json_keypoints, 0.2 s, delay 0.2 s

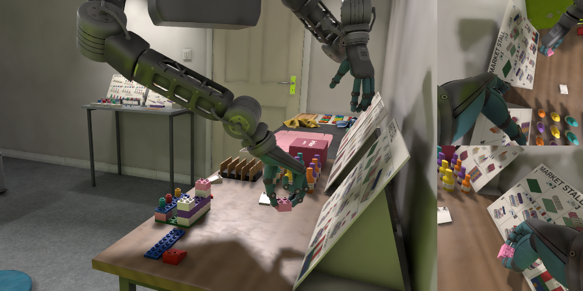R 450 44 87, 1 0 -100, 16 99 0, 25, tips 15 27 124, 25 67 125, 7 67 125, -10 40 59. L 302 305 308, -46 0 -89, -89 0 46, 96, tips 15 12 123, 21 -106 124, 4 -106 125, -13 -107 122. Base. Camera 1121 -364 390, -91 34 -22, 34 94 2
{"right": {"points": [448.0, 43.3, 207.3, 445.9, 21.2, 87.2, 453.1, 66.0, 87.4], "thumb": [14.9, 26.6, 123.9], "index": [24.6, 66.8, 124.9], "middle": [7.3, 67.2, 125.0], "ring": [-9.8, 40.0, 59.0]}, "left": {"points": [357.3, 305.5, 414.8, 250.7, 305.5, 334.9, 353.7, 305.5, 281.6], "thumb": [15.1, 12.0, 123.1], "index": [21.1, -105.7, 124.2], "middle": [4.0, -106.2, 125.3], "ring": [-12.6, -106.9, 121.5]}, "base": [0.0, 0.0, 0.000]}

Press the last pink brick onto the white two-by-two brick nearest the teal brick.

{"right": {"points": [395.5, -42.4, 221.7, 389.7, -56.7, 101.7, 402.3, -28.6, 101.7], "thumb": [18.2, 58.7, 110.9], "index": [21.8, 49.5, 119.0], "middle": [5.8, 49.5, 117.8], "ring": [-9.8, 41.0, 56.8]}, "left": {"points": [357.1, 305.2, 414.4, 250.4, 305.2, 334.6, 353.4, 305.2, 281.2]}, "base": [-0.1, 0.1, 0.000]}
